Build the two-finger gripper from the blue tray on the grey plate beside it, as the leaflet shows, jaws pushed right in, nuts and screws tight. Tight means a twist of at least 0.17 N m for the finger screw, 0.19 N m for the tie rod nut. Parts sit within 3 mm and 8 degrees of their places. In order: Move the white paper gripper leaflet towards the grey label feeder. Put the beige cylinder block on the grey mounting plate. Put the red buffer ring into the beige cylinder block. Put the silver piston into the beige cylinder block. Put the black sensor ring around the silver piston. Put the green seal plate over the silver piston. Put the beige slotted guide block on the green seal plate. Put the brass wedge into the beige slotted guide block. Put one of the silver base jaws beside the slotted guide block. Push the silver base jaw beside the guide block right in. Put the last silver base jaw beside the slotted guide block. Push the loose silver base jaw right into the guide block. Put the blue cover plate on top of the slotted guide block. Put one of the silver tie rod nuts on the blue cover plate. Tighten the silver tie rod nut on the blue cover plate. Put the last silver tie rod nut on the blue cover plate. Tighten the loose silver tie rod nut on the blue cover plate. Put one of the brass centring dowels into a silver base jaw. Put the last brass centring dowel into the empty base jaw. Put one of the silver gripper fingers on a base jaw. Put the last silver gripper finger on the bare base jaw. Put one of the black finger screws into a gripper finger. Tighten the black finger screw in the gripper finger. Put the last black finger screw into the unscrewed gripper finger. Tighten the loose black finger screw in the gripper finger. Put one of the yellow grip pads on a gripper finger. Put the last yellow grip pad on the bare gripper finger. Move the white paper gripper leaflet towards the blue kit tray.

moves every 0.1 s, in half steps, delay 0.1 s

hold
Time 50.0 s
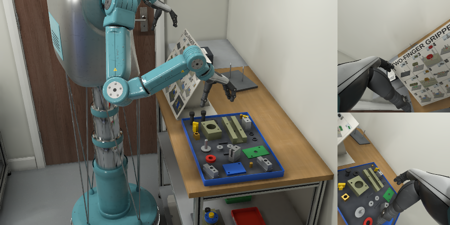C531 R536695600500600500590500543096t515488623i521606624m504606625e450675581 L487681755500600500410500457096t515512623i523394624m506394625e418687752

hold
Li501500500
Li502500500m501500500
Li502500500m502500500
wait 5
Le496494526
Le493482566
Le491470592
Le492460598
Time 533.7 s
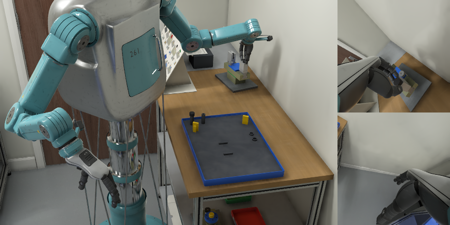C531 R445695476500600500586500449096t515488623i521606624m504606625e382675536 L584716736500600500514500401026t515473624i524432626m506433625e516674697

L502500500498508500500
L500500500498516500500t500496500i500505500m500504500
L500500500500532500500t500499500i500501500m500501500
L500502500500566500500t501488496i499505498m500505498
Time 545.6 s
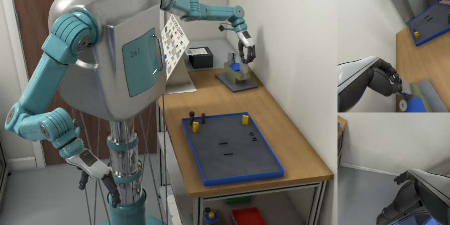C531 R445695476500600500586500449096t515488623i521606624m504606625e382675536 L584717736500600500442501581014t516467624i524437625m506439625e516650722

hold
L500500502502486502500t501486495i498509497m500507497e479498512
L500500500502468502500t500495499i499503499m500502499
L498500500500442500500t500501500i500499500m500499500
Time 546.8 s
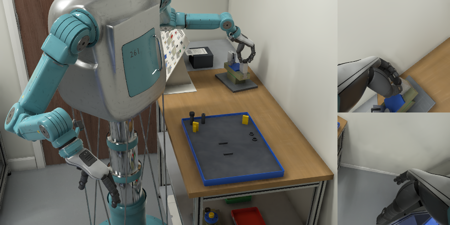C531 R445695476500600500586500449096t515488623i521606624m504606625e382675536 L584717736499600499409499459023t516472624i524433625m506434625e490665721

L502500498502386498500t500501500
L502500498502382500500
L502500498502382500500
L500502500502382502500e602506434
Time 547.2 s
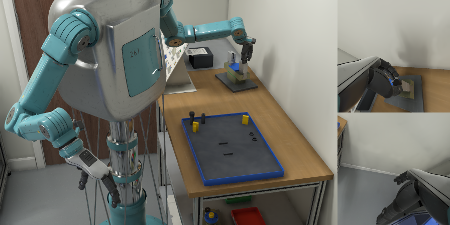C531 R445695476500600500586500449096t515488623i521606624m504606625e382675536 L585717736500600499470499405026t515474624i524433625m507431625e504675706

L498500498502402502500
L498498498502444502500
hold
hold
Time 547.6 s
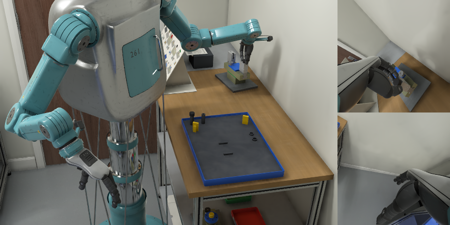C531 R445695476500600500586500449096t515488623i521606624m504606625e382676536 L584717736500600500515500401026t515473624i524433625m507433625e516674699

hold
L502500500500504500500i499501500m500501500
L502500498500508500500t500496500i499504500m500505500
L500500500500516500500i500504500
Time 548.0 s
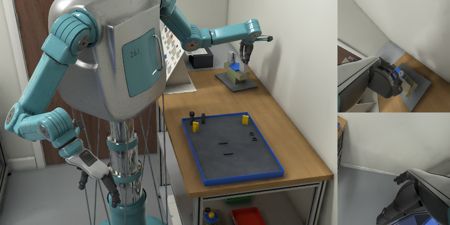C531 R445695476500600500586500449096t515488623i521606624m504606625e382676536 L585717736500600500513500401023t515472624i524434625m507434625e515674699

L500500500500532500500t500496500i500504500m500505500
L500500500498564500500t500499500i500503500m500499500
L498502502498596500500t501488496i499505498m500506497
L498502502500612500500t502475490i498511496m499513494e405482569
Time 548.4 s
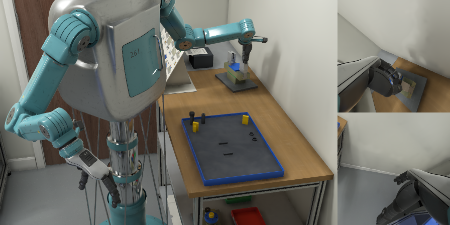C531 R445695476500600500586500449096t515488623i521606624m504606625e382676536 L585717736499600500479500402018t516470624i524438625m507436625e509675703

L498500502500616500500t503466484i497516494m499517492
L498498502498616500500i497516494
L500498502498614500500t502467485i498517494m499517492
L500498502498604498500t502468485
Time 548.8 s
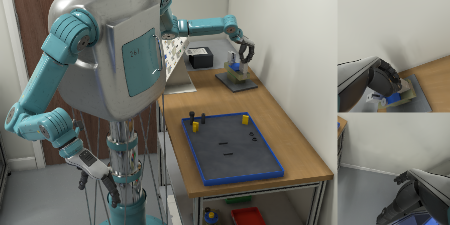C531 R445695476500600500586500449096t515488623i521606624m504606625e382675536 L584717736499600500408499460014t517467623i523439625m506438624e490665721

L500498502498592498500t501470487i498515494m499516493
L499498504498586500500t500475489i497512495m500514494
L501498504498584500500t499479492i497510496m500511495
L502498502498586500500t499482493i498509497m500510496
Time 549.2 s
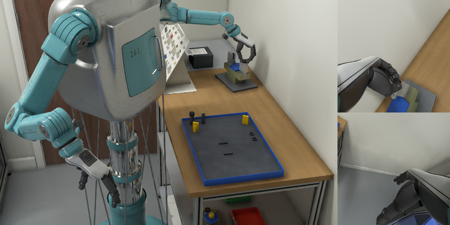C531 R445695476500600500586500449096t515488623i521606624m504606625e382675536 L584717736500600500403500523014t517467623i524439625m506438625e493655728

L502500502500586500500t498483494i498508497
L504500501500582500500t498484494
L502500500498580502500t497483494i498509497
L502498500498558502500t495480493i499511497
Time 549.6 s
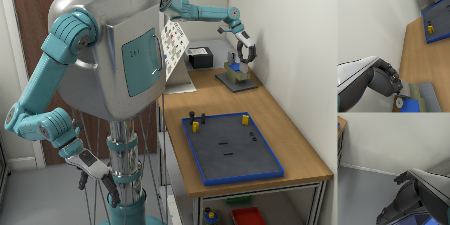C531 R445695476500600500586500449096t515488623i521606624m504606625e382675536 L584717736500600500428500569014t520467623i523438625m505439624e505652726

L500496502500526500500t494476491i499513496m500511496
L500498500t493476490i498513495m500511495
Lt492478491i498512496
Lt491481492i498510496m501510495
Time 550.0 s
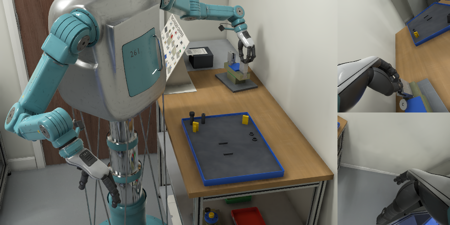C531 R445695476500600500586500449096t515488623i521606624m504606625e382675536 L584717737500600500441500581012t521466623i524439625m505439625e516649723

L500498500500498502500t495488496i499507498m501506497
L500498500500488500500t498497499i499502499m500502499
L500500500500470500500t500500499i500499500m499499500
L500500500500440500500t500501500i500498500m499499500
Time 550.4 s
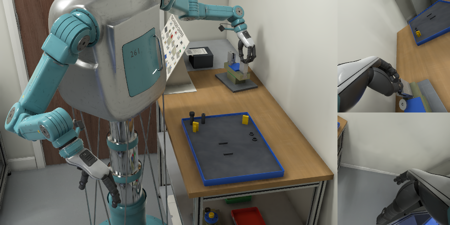C531 R445695476500600500586500449096t515488623i521606624m504606625e382675536 L585717737500600500433500574015t521468624i524438625m505438625e511651724

L498500502500418500500t500501500i500498500m500498500e404510532
L497500504500410500500t500501500i500498500m500498500
L498500500498418498500t500502500i500498500m500497500e435512510
L500498500498448498500t500501500i499498500
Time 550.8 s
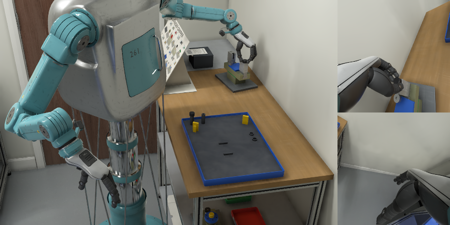C531 R445695476500600500586500449096t515488623i521606624m504606625e382675536 L584717737499600501403499524020t521470624i524435625m505435625e494652729

L502498500
L500502500500496500500t498501500m501499500
L500502500
hold
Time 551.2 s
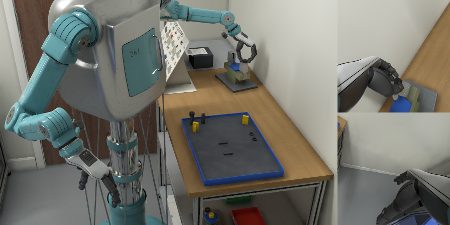C531 R445695476500600500586500449096t515488623i521606624m504606625e382675536 L584717737500600500401500514023t519471624i523433625m506434625e492653729

Lt496497501i500505500m501504500
Lt496493501
Lt497497500i500505500m500504500
Lt499502500i500500499m500505501
Lt499497499i500502499m499500500
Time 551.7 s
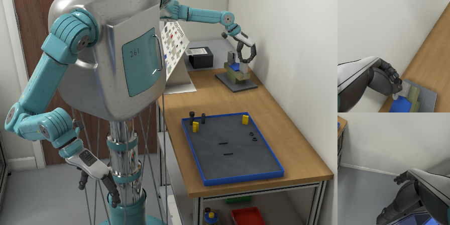C531 R445695476500600500586500449096t515488623i521606624m504606625e382675536 L584717737500600500401500515018t516470625i524436626m506438625e492653729

Lt501482495i499508498m500505497
Lt503469489i498514496m499510494
Li498515496m500511495
L500500500498510500500t503473489i497515495
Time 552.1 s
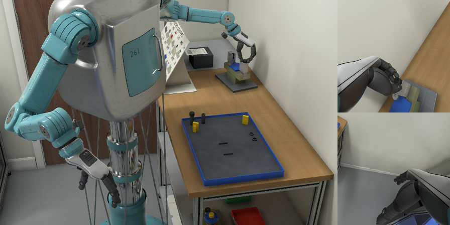C531 R445695476500600500586500449096t515488623i521606624m504606625e382675536 L584717737500600500401500515014t515467624i524437626m506439625e492653729

L500500500498528500500m500511495
L500500500500544500500
L500500498500552500500t502474489i498516494
L500500498500556500500
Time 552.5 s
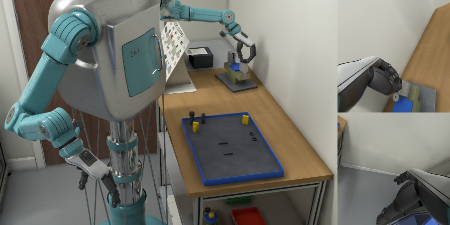C531 R445695476500600500586500449096t515488623i521606624m504606625e382675536 L584717737500600500407500536014t518467624i523436626m506440624e498653728

L500500498500558500500t499470487i497519493m499512494
L500500498502558500500t497467484i497521492m499512494
L500500498502556502500t496464482i497522491m500512493
L500500498500544502500i497523491
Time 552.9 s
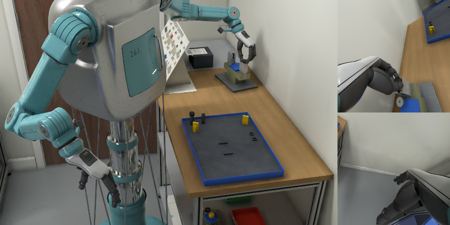C531 R445695476500600500586500449096t515488623i521606624m504606625e382675536 L584717737500600500426501567012t522466624i523436626m505442624e507651726

L498498498500524500500t494465482m500511494
Lt492466483m500510495
hold
Lt490467484
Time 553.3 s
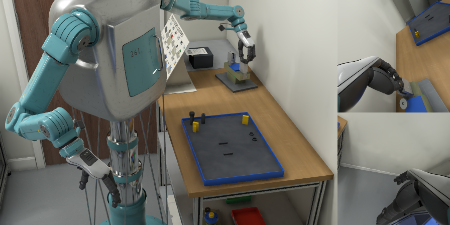C531 R445695476500600500586500449096t515488623i521606624m504606625e382675536 L584717737501600500440501580011t525465624i523435626m505444624e516649723

L498500498500500502500t496475489i499517494m500507496
L498500500500494502500t496491498i500506499m500502499
L496500499500486502500t500501500i500499500m500499500
L496500499502472500500i499499500m500498500
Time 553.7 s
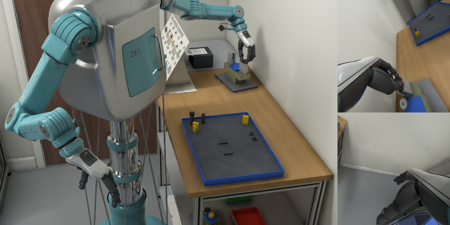C531 R445695476500600500586500449096t515488623i521606624m504606625e382675536 L584717737500600499438501578012t525466624i524435626m505444624e514650724

L498500500502456500500t500501500i499498500m500498500
L498500502500440500500t500501500i499498500m500497500
L498500502500428500500t498505499i500495499m500493500
L498500502500424500500t494506500i500498500m501492501
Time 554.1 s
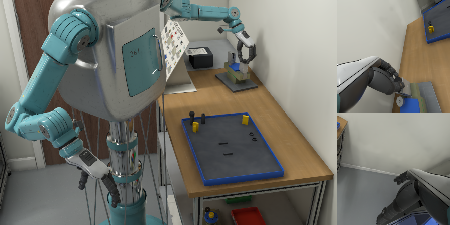C531 R445695476500600500586500449096t515488623i521606624m504606625e382675536 L584717737499600500419500558017t525469624i523433626m505441624e503652727

L498498500500430498500t493505500i501500500m501492501
L500498498498456498500t494502501i501503500m501497501e469492510
Lt496500500
hold
